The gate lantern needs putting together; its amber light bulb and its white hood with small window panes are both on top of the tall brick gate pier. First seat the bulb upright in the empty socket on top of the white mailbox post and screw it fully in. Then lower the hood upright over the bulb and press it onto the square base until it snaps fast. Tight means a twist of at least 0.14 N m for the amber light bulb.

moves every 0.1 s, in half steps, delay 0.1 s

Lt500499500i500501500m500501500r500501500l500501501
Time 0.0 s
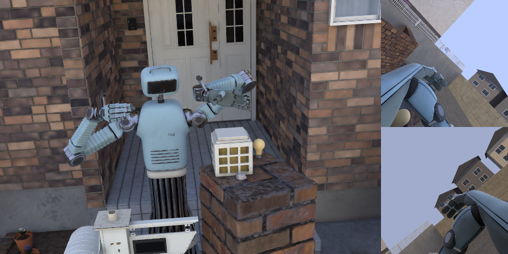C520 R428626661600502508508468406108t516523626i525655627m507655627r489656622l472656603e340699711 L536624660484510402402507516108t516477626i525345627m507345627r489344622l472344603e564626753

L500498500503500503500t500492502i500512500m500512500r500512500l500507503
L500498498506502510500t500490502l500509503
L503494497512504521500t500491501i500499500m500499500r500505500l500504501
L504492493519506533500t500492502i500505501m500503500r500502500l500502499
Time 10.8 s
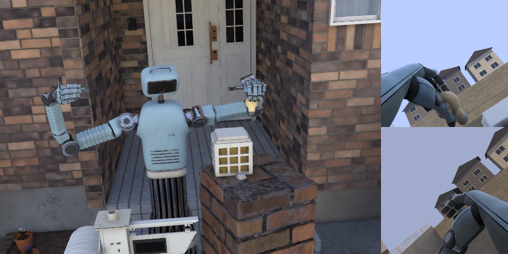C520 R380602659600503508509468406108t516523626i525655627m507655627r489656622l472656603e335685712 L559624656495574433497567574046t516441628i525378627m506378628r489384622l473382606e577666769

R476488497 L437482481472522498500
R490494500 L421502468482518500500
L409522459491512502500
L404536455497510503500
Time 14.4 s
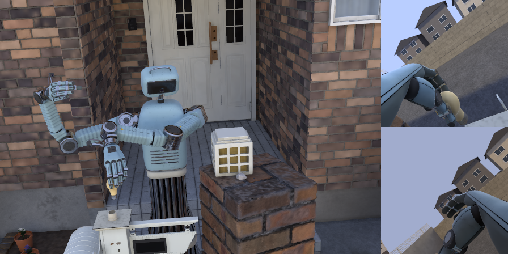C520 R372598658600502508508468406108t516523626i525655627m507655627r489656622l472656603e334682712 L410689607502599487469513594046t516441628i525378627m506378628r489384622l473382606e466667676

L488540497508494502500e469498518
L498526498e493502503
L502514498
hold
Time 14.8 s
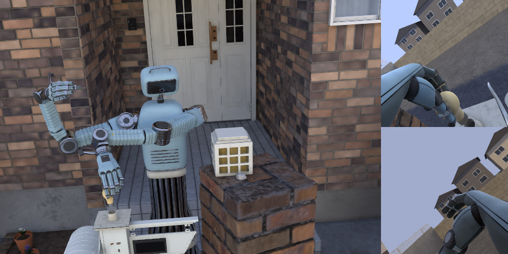C520 R372598658600502508508468406108t516523626i525655627m507655627r489656622l472656603e334682712 L406698608503600494463506593046t516441628i525378627m506378628r489384622l473382606e457665681

hold
hold
hold
hold
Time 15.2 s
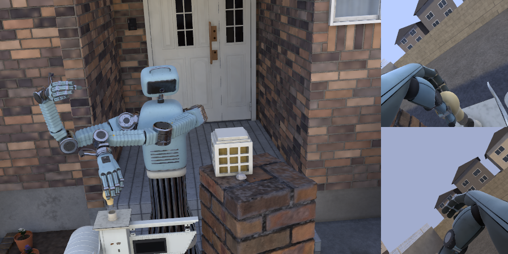C520 R372598658600502508508468406108t516523626i525655627m507655627r489656622l472656603e334682712 L406699607503600494463507593046t516441628i525378627m506378628r489384622l473382606e458665681

R504498501 L502498500
L502498500
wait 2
L502504500
L504512501498500500500e505502495
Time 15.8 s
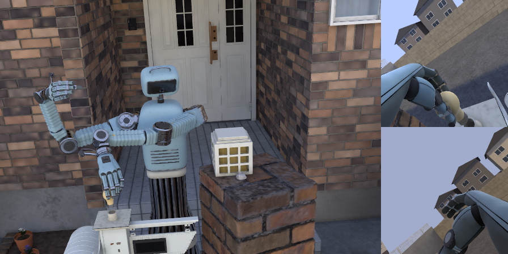C520 R372598658600502508508468406108t516523626i525655627m507655627r489656622l472656603e334682712 L406699607502600494463507593046t516441628i525378627m506378628r489384622l473382606e458665681

L503518503e512500494
L503520503
L502520500
L502518500e504502499
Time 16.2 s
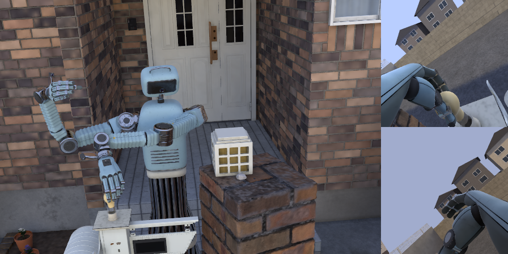C520 R372598658600502508508468406108t516523626i525655627m507655627r489656622l472656603e334682712 L406703607503600493463507593046t516441628i525378627m506378628r489384622l473382606e460666680

L502514500e504498499
L502512500t502490499m500507498e504496499
L502512500
L502508500
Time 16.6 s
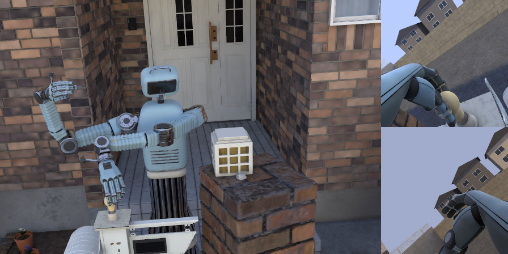C520 R372598658600502508508468406108t516523626i525655627m507655627r489656622l472656603e334682712 L406707607503600493463508593046t517441627i525378627m506379627r489384622l473382606e460666680

hold
R502500500
hold
hold
L502502498500522500500e547488474
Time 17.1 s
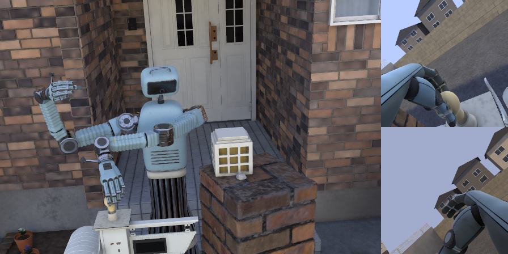C520 R372598658600502508508468406108t516523626i525655627m507655627r489656622l472656603e334682712 L406707607503600493463508593046t517441627i525378627m506379627r489384622l473382606e460666680

L504504499502548500500e597486454
L506504499502570500500
L506506499502582500500
L506506499502590500500
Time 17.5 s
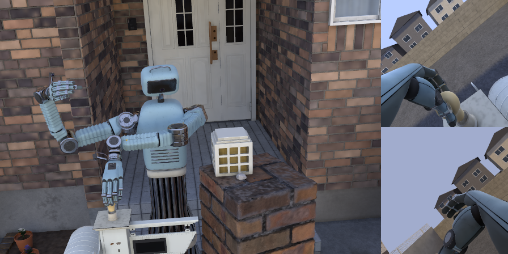C520 R373598658600502508508468406108t516523626i525655627m507655627r489656622l472656603e334682712 L407707607500600492502508600046t517441627i525378627m506379627r489384622l473382606e477664672

L507506497504590501500
L507506497504584501500
L506506499502580500500
L507506497500572500500
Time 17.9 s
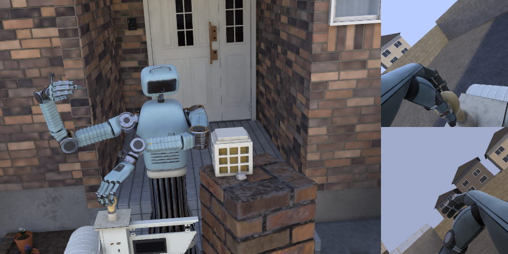C520 R373598658600502508508468406108t516523626i525655627m507655627r489656622l472656603e334682712 L407707607496600495561506579046t518440627i525378627m506378627r489384622l473382606e501668669

L507506495500566502500
L505504495502562500500t499490500
L505504495502558500500
L505506495500556500500
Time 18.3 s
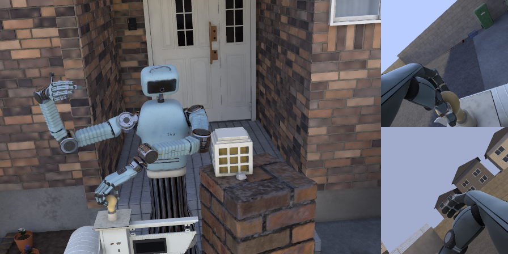C520 R372598658600502508508468406108t516523626i525655627m507655627r489656622l472656603e334682712 L407707607494600498591507540045t517440628i525378627m506378627r489384622l473382606e502672669

L505504497500540500500
L502504498
L504504499500504500500
L504504499
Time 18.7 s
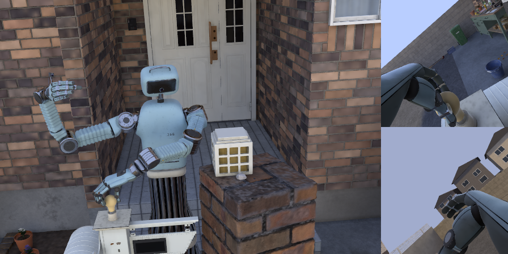C520 R372598658600502508508468406108t516523626i525655627m507655627r489656622l472656603e334682712 L407707607493600500598507518045t517440628i525378627m506378627r489384622l473382606e491673670

hold
Lt500491499i499510500m500506499
L502504498499498494500t500496500i500504500m500503500
L500504500501496486500t500501500i500499500m500499500
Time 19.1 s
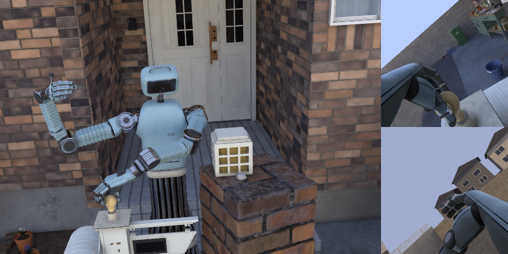C520 R372598658600502508508468406108t516523626i525655627m507655627r489656622l472656603e334682712 L407707607493600500598507518045t517440628i525378627m506378627r489384622l473382606e491673670

L500504500501494486500t500503500i500498500m500498500r500497500l500497500
L502504498500492492500t500504500i500496500m500496500r500495500l500495500e508488500
L502502498500476498500t500507500i500495500m500495500r500488500l500488500
L502502500500458500500t500508500i499495500l500489500
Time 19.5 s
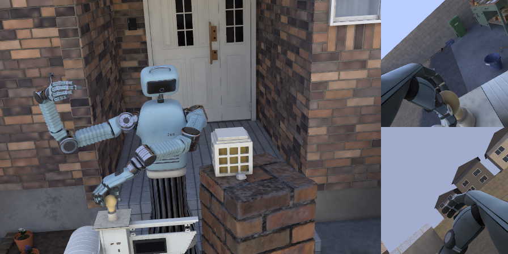C520 R372598658600502508508468406108t516523626i525655627m507655627r489656622l472656603e334682712 L407708606501600500597499524053t516444628i525374627m506375627r489380622l473378606e490669670

L502500502500446500500t500508499i499498500r500493500l500493500
L501500506500438500500t500503499
L497498505500434502500i500501500
L497498505500430502500t500499500
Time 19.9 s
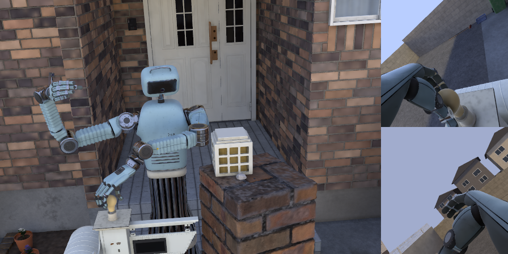C520 R373598658600502508508468406108t516523626i525655627m507655627r489656622l472656603e334682712 L408708607501600500578499562063t516451628i524371627m506372627r489371623l472369606e500664669

L497498503500424500500
L498498502500418500500
L496496499500414502500
L496498499500410500500
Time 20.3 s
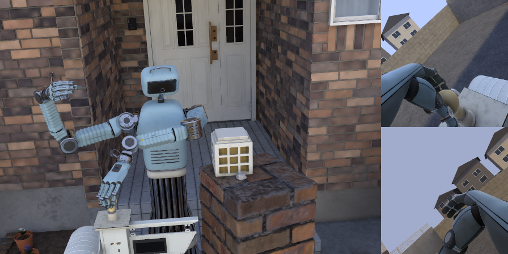C520 R373598658600502508508468406108t516523626i525655627m507655627r489656622l472656603e334682712 L407708607500600500531500595062t516450628i525372627m506372627r489371623l472369606e493657670

L496498499500410498500
L498500502500420498500e363504551
L499500504500438500500
L501500504500464500500
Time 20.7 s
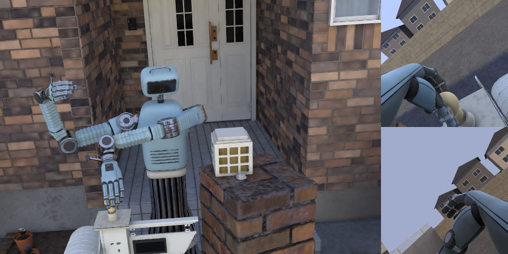C520 R372598658600502508508468406108t516523626i525655627m507655627r489656622l472656603e334682712 L406708607500600500471500596062t516450628i525372627m506372627r489371623l472369606e467657677

hold
hold
hold
hold
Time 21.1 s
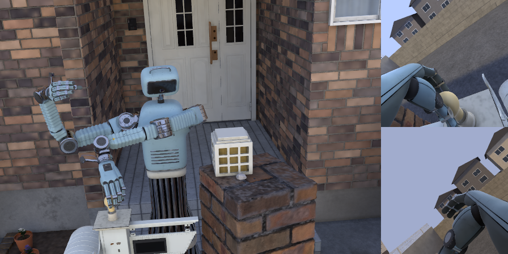C520 R372598658600502508508468406108t516523626i525655627m507655627r489656622l472656603e334682712 L406708607500600500461500592062t516450628i525372627m506372627r489371623l472369606e457658682

L500500502
hold
L502500502
hold
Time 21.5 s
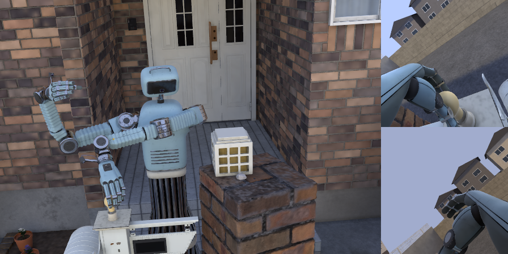C520 R372598658600502508508468406108t516523626i525655627m507655627r489656622l472656603e334682712 L406708607500600500461500592062t516450628i525372627m506372627r489371623l472369606e457659682

hold
Lt500498500i500502500m500503501r500502500l500502500
Lt500495500i500505500m500505501r500505500l500505500
Lt500495500
Lt500495500i500505500m501505500r500505500l500505500
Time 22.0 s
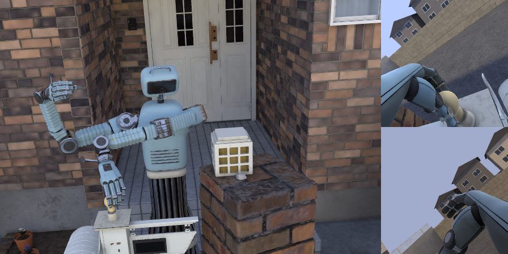C520 R372598658600502508508468406108t516523626i525655627m507655627r489656622l472656603e334682712 L406708607500600500461499592056t516448628i524375627m506375628r489375622l472372606e457659682

Lt500501500i500505500m501505500r500505500l500505500
Lt500499500i500501500m500500499r500505500l500505500
Lt500495500i500503500m500501499
Lt500488500i500505500m500502499
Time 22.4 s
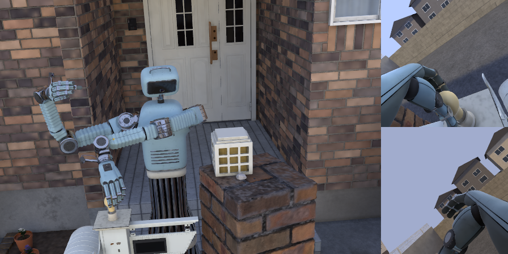C520 R372598658600502508508468406108t516523626i525655627m507655627r489656622l472656603e334682712 L406708607500600500461500592053t516447628i525378627m507378628r489380622l472377606e457659682

Lt500486500i500508500m500504500
L500498498498516500500e528482484
L502500498500540500500t501490499i499510499m500506499r500502500l500502500
L505500497502564500500
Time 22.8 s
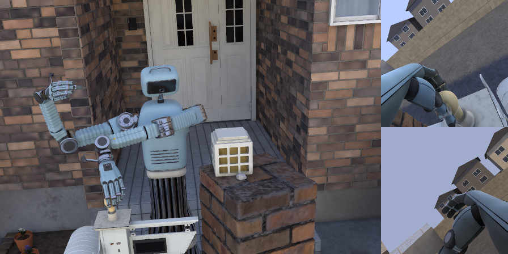C520 R372598658600502508508468406108t516523626i525655627m507655627r489656622l472656603e334682712 L406708607501600500470501595047t515441628i525378628m506377627r489381623l472379606e460657680

L505500497502582500500t502484497i499517498m500513498r500508500l500508500
L504500499502590500500m500513499e631496466
L504502499502592500500
L502502498502586500500
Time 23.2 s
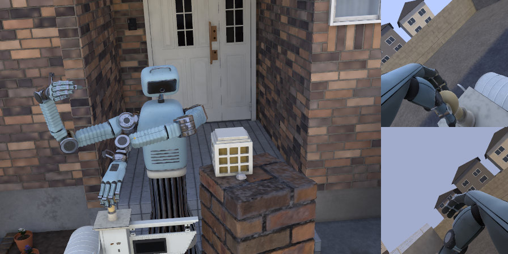C520 R373598658600502508508468406108t516523626i525655627m507655627r489656622l472656603e334682712 L407708607501600500529500596046t516441628i525379627m506378627r489389623l472386606e486654671

L502502498502576500500
L503502497502570500500
L503500497502568500500
L503500497502566500500
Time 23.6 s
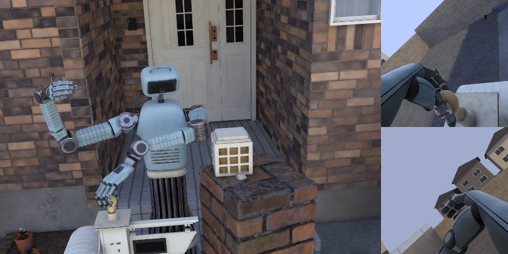C520 R373598658600502508508468406108t516523626i525655627m507655627r489656622l472656603e334682712 L407708607501600500576499565046t516441628i526378627m507378628r489389623l472387606e500659669

L501500496502564500500
L501500496502558500500
L501500496500550500500
L500500498500530498500
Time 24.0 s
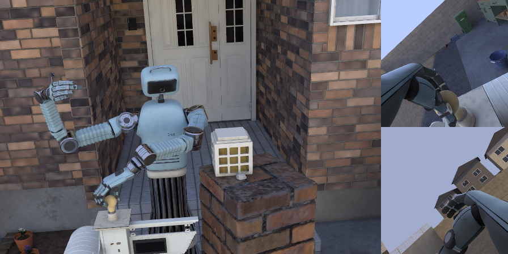C520 R373598658600502508508468406108t516523626i525655627m507655627r489656622l472656603e334682712 L407708607500600500596500529046t517441628i526378627m507379628r489389623l472387606e493669669

L500500500500510498500
hold
hold
L500498500500494498500t500487499i498513499m500509499
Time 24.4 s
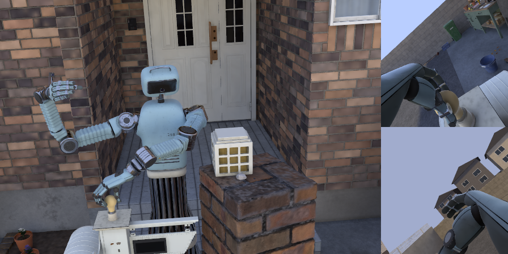C520 R373598658600502508508468406108t516523626i525655627m507655627r489656622l472656603e334682712 L407708607500600499599500516046t517441628i526378627m507379628r489389623l472387606e486668670

L500498500500490498500t500495500i499505500m500504500e523492497
L500498500500490500500t500501500i500499500m500499500r500499500l500499500
L500498500500488500500t500503500i500497500m500497500r500497500l500497500
L500498500500472498500t500504500i500495500m500495500r500494500l500494500
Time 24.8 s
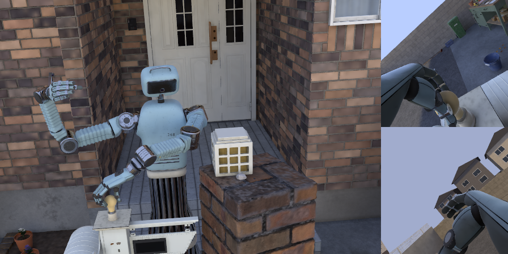C520 R373598658600502508508468406108t516523626i525655627m507655627r489656622l472656603e334682712 L407708607500600499598500521048t517443628i525378628m507378628r489389623l472387606e490668670

L500500500500454498500t500507500i500493500m500493500r500484500l500485500
L501500504500444500500t500507500i500496500m500496500r500485500
L501500506500440502500t500506500
L499500506502438502500t500502500i499501500l500495499
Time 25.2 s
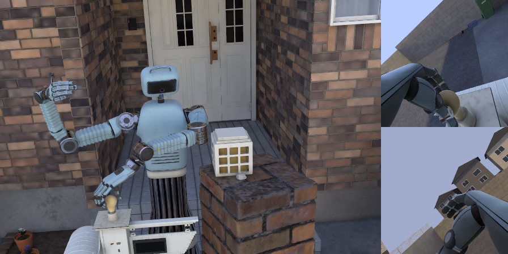C520 R373598658600502508508468406108t516523626i525655627m507655627r489656622l472656603e334682712 L407708607502600499584499554063t517451628i526371628m507371628r489373623l472372607e499662669

L497500503502436502500t500499500m500501499
L498500502500432500500l500498500
L498498502500426500500
L498496500500416502500
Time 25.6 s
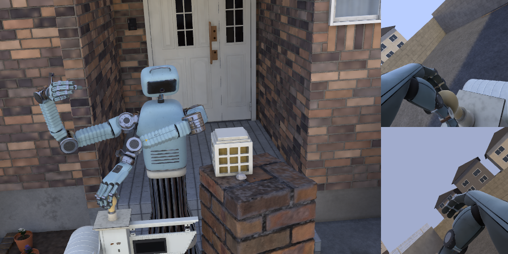C520 R372598658600502508508468406108t516523626i525655627m507655627r489656622l472656603e334682712 L407708607501600500548499588062t517451628i525372628m507372627r489372623l472368606e496651671

L498498500498410500500
L498500500498410500500
L498498502500418500500
L499500504500436498500
